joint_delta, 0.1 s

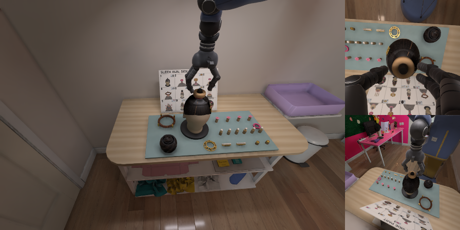R joints 129 16 -118 99 -68 34 65, 753 -5 311, 0 0 -100, -26 97 0, 70, tips 0 -47 176, 15 45 178, -15 46 178. Torso joints 584. Base. Camera 139 13 657, 73 15 -66, 20 -98 0

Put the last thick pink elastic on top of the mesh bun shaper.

R513504502494489514487493t500502500i500499500m500499500 B500500500
